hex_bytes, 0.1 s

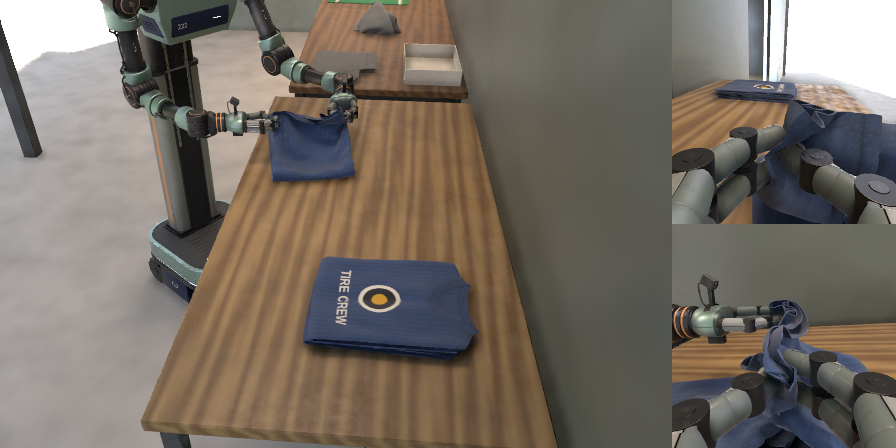R -186 793 1666, 100 -1 7, 7 4 -100, 0, tips 0 -9 144, 12 6 144, -12 7 145. L 25 793 1694, -2 4 -100, -100 0 2, 0, tips 0 6 143, 12 -7 145, -12 -6 145. Base. Camera 924, 0 58 82, 100 0 0

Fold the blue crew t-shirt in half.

800800800800800800FFF800800800800800800800800800800800800800800800FFF8008008008008008008008008007268BF800
